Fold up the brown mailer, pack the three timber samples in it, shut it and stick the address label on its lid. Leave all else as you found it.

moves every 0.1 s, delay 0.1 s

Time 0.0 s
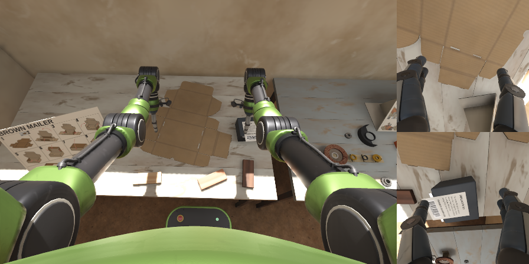C564 R558715374500600500502500600126t500425646i512574647m488574647e556628310 L447715376500600500498500400126t500575645i512426647m488426647e446628313

R500499498 L500499498
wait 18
B502503497
B506512489
B512524477
B518536466
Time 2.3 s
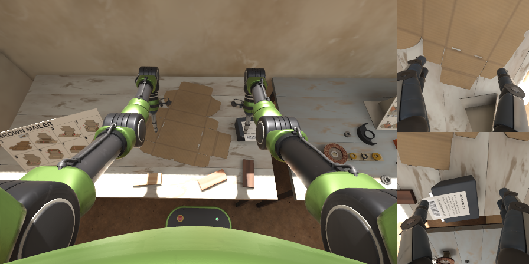C564 R556715375500600500502500600126t500425646i512574647m488574647e554628312 L446714377500600500498500400126t500575645i512426647m488426647e443628314

B523546457
B527553451
B530558446
B531559444
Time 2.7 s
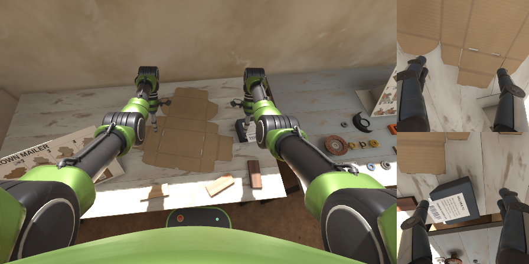C564 R557715375500600500502500600126t500425646i512574647m488574647e556628311 L447715377500600500498500400126t500575645i512426647m488426647e446628314

R502499498 B530558445
L502498498 B528553449
B525547455
B520538463
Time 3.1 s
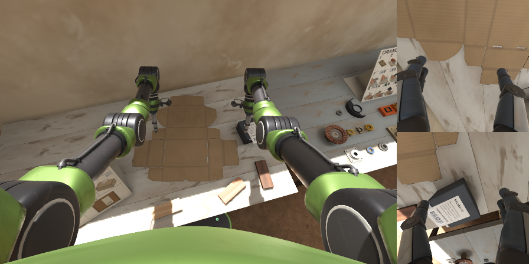C564 R558715374500600500502500600126t500425646i512574647m488574647e558629310 L448715376500600500498500400126t500575645i512426647m488426647e448628310

B514528474
B507515486
hold
hold
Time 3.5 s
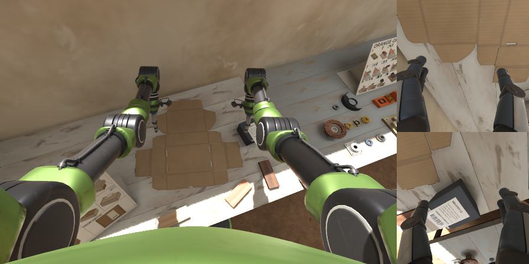C564 R559715373500600500502500600126t500425646i512574647m488574647e558629308 L448715376500600500498500400126t500575645i512426647m488426647e448629311

hold
hold
hold
hold
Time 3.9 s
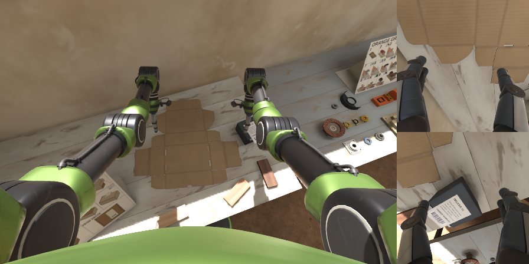C564 R557715374500600500502500600126t500425646i512574647m488574647e556628311 L447715377500600500498500400126t500575645i512426647m488426647e445628313

R487506496502492502500t500508500i500492500m500492500 L491509491502507498500t500491500i500509500m500509500
R476512492504484504500t500512500i500488500m500488500 L485517481504514496500t500488500i500512500m500512500
R468518485505477505500t500511500i500489500m500489500 L480524471505520495500t500489500i500511500m500511500
R466518482506475506500t500510499i500490499m500490499 L480524468506521495500t500489499i500511499m500511499
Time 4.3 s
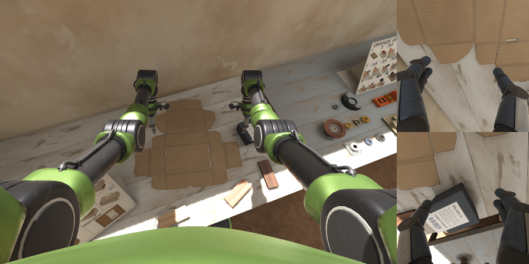C564 R552718372497600503488497599110t500436646i512563647m488563647e553632306 L444719372504600503486503401110t500564646i512437647m488437647e444635305

R467517477506475506500t500511500i500489500m500489500 L481524466506522495500t500489500i500511500m500511500
R468516475506475506500t500511500i500489500m500489500 L484522464506522495500t500489500i500511500m500511500
R471515471506475506500t500512500i500488500m500488500 L487519462506522495500t500488500i500512500m500512500
R473513468506475506500t500511498i500489497m500489497 L491516459506522495500t500488497i500512496m500512496
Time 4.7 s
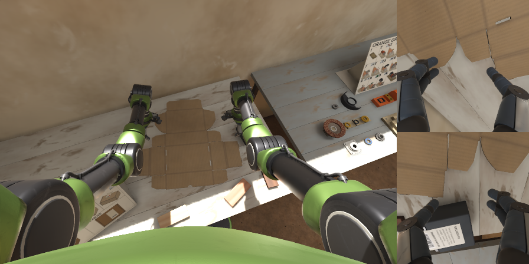C564 R540725364487599507458488590081t500450646i512548647m488548647e550640295 L438728360512599508460512409080t500549646i512452647m488452647e443645290

R476512464506475507500t500511494i500489493m500489493 L494512457506521495500t500489493i500512492m500512492
R479510462506475507500t500512488i500488487m500488487 L497509455506521494500t500487486i500513485m500513485
R482509460506475506500t500509492i500494496m500494496 L500505455506521494500t500493495i500502500m500502500
R484507459506475506500t500509498i500494499m500494499 L502503455506522494500t500490497i500506499m500506499
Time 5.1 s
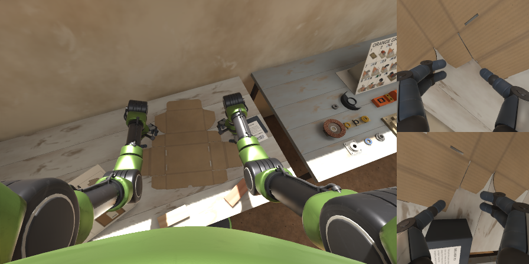C564 R533728354479597509438479576055t500463636i512535637m488535637e549649280 L437731348520597511442521421054t500536635i512465636m488465636e443652272

R486506458506475506500t500504494i500497494m500497494 L504500455506522495500t500497494i500503494m500503494
R489504457506475506500t500504498i500496497m500496497 L505499455506522495500t500494497i500506495m500506495
R492503456506475506500t500498496i500501496m500501496 L506497455506522495500t500490496i500508497m500508497
R495501456506475506500t500501499i500500499m500500499 L506495456506522495500t500501500i500498500m500498500
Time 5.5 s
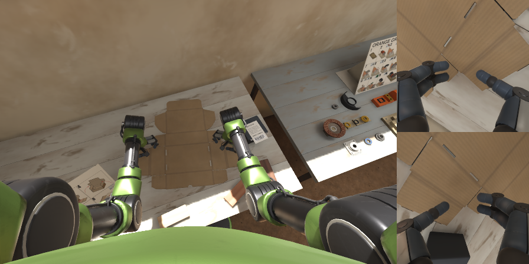C564 R529729340470595508421470553047t500468633i512532634m488532634e551654263 L438731333529595511426529440042t500529632i512470634m488470634e444655253

R498500456505475507500t500508497i500494498m500494498 L506494456506521494500t500497497i500503498m500503498
R502498456505475507500t500500499i500500499m500500499 L507493456506521494500t500507497i500496496m500496496
R506496456505476506500t500505498i500496499m500496499 L506493456506521494500i500498497m500498497
R509495457506476506500t500495498i500502498m500502498 L506493456506522495500t500505499
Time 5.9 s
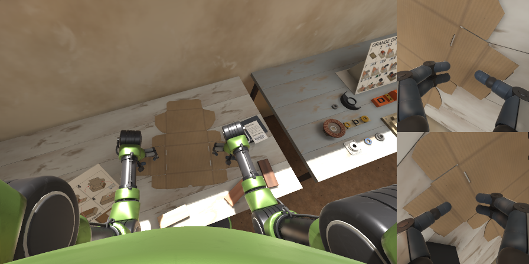C564 R529729325460592503411461524042t500471631i512530633m488530633e555656246 L441728318539592509415539465046t500532629i512469631m488469631e446655237

R513493458506476506500i500502498m500502498 L504492456506522495500
R515492461506476506500 L503493457506521495500
R515492468505480505500 L501494464505517495500
R512493477504485504500 L500496474504513496500
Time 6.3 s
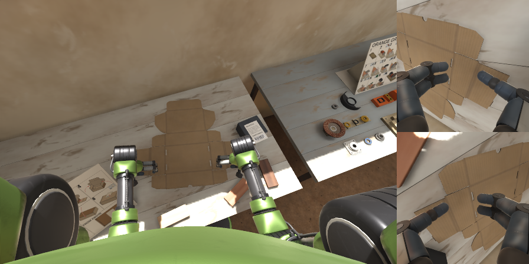C564 R533727314455589498411455500048t500467629i512532631m488532631e557655231 L442726306545589505412545485048t500533629i512468631m488468631e450652223

R507496487502491502500 L500497485
R503498494
L500500498500501500500
hold
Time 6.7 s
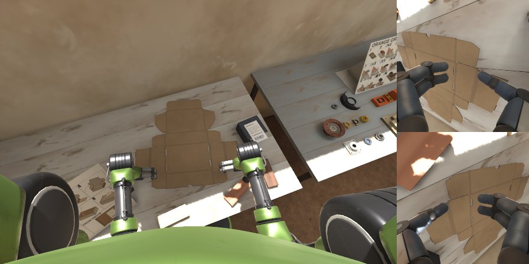C564 R534726310453588496412453492048t500467629i512532631m488532631e558654227 L442726302547588504412547492048t500533629i512468631m488468631e451651219

hold
hold
hold
hold
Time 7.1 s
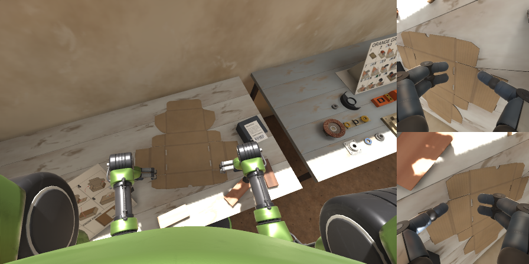C564 R534726310453588496412453492048t500467629i512532631m488532631e558654227 L442726302547588504412547492048t500533629i512468631m488468631e451651219

R501499499 L500499499
hold
hold
R500500499
L501500499
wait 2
R498513499 L502513498
R495527498 L504527497
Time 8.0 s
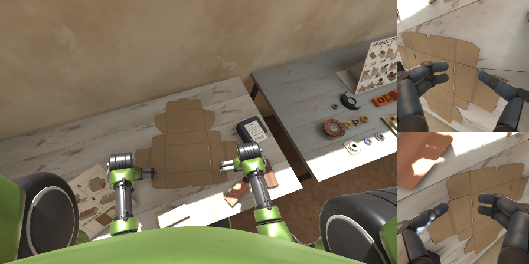C564 R535726310454588496412453492048t500467629i512532631m488532631e558654227 L442726302547588504412547492048t500533629i512468631m488468631e451651219

R493539498500499500500 L506539497
R492541498 L507541497
R493535498 L506535498500499500500
R495526499 L505525498
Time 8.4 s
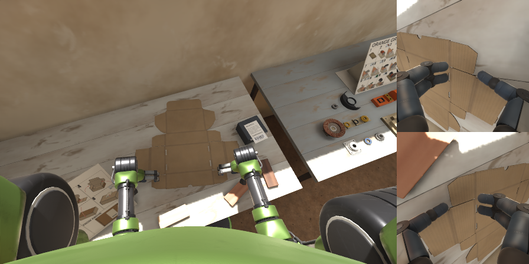C564 R532739310453588495412453492048t500467629i512532631m488532631e558654230 L444739301547588503412547492048t500533629i512468631m488468631e450652221

R497514499 L503514499
hold
hold
hold
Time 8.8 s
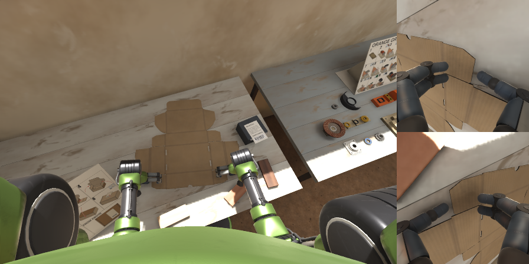C564 R532742310454589496412454491047t500468628i512532631m488532631e558655232 L445743301546588504412547491046t500532628i512468631m488468631e449652222

R495500498 L505500500t500502502
R490499498t500498502 L510499500
R488499498 L512499500
R490499498t500498502 L510500500t500502502
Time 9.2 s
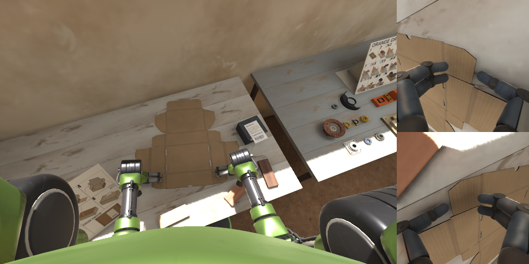C564 R530742310454589496412454491047t500468629i512532631m488532631e558655232 L446742301546589504412546491047t500532629i512468631m488468631e448652222

R492499498 L508500500t500502502
R493500499 L507500501
R492501499500502501500t500499501 L504501506500502499500t500502502
R492501500500504501500 L500502513500505499500t500501501
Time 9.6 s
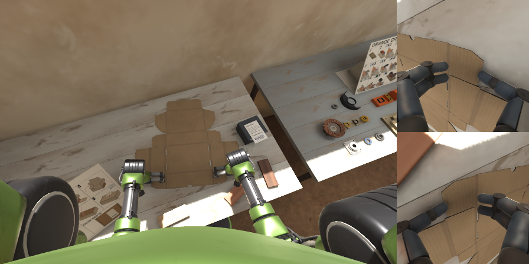C564 R528742310454589496412454491050t500465630i512532631m488532631e558655232 L448742302546589504412546491049t500535630i512468631m488468631e447652222

R490502501500507502500t500502501 L496502523501508499500t500500501
R488502502500509502500 L493502530500509499500t500499501
R487503504499511502500t500504501 L492502534500510498500
R486503504499511502500t500505501 L492502535500511498500t500498501
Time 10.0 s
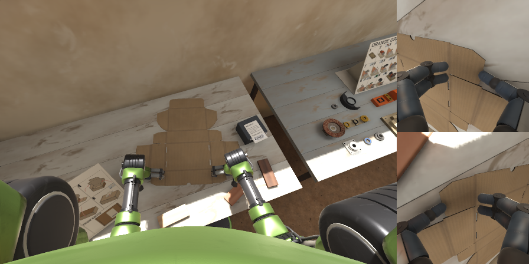C564 R525741311454589501411454499052t500463630i512532631m488532631e559655233 L446742310546589500411546499050t500535630i512468631m488468631e446654231

R485503504499511502500 L492503534500511498500
R484502504500511502500t500505500 L493502534500511499500
R484502505500511502500t500506500 L494502534500511499500t500497501
R484502506500510502500 L495502533500511499500
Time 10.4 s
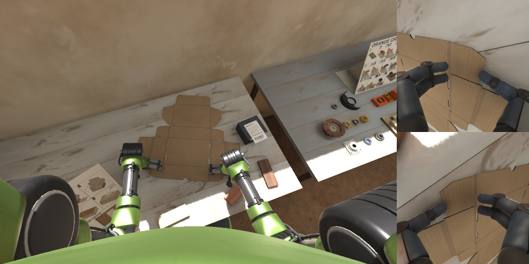C564 R522742312455589505411455510051t500464630i512532631m488532631e559655234 L443742320546589495412546509049t500535630i512468631m488468631e445656242

R485502506500509502500t500506500 L496503529500510499500t500497500
R489502505500507502500t500507500 L497503523500507498500t500496500
R498502501 L492502514500505498500
R507501498 L488502508t500496500
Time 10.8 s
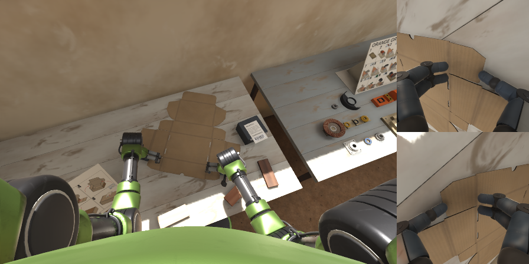C564 R519742313456589509413455519048t500467630i512532631m488532631e559655236 L441742330545589491413546518048t500534630i512468631m488468631e444656251

R509501497 L489502503
Lt500499500
Rt500497500 L497499500500500500500
Rt500496500 Lt500502500
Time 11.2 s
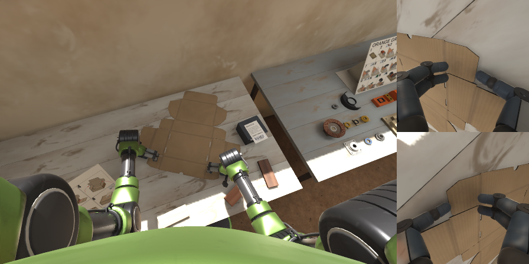C564 R521742312454588510414453519044t500472630i512532631m488532631e559655234 L438742331546588490414547519044t500530629i512468631m488468631e443656253

Rt500496500
Lt500503500
R500493500t500498500 L500493499
R500482500t500498500 L500482499t500503500
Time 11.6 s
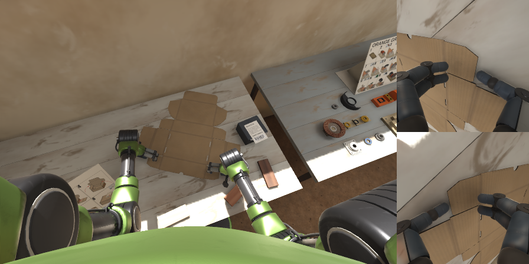C564 R521742312454588510414453519047t500468630i512532631m488532631e559655234 L438742331546588490414547519047t500532629i512468631m488468631e443656253

R509476506 L495477509t500501500
R526481516 L487481528
R542489527 L479489545500499500500
R550495536 L475495556
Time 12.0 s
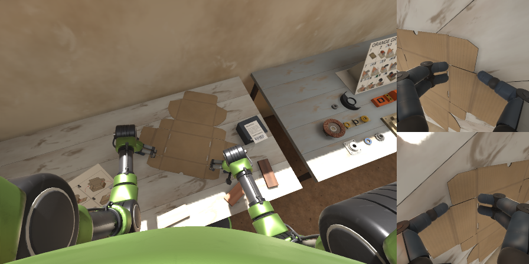C564 R530735319454588510414453519049t500466630i512532631m488532631e558655234 L433736340546588490414547519048t500533629i512468631m488468631e442655260

R552500539501499500500 L472500558
R551507540 L469505557500499500500
R544512534 L471509546
R532514527 L476512530
